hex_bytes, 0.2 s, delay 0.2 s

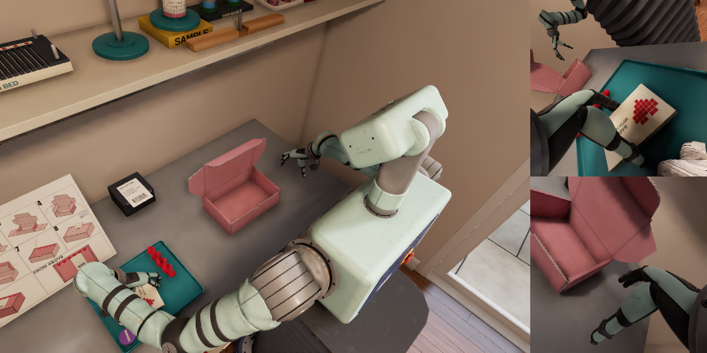R 201 885 869, 0 100 0, -82 0 58, 81, tips 13 -11 103, 18 89 104, 3 90 105. L -266 1002 418, 0 100 0, -81 0 -59, 81, tips 13 10 103, 18 -85 105, 4 -90 105. Base. Camera 1017, 8 73 68, 99 -10 0

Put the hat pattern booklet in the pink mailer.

8008008008008008000008008008008008008008008008008008008008008008001177FF79C80C7FF8798097FF86B7FE800800800
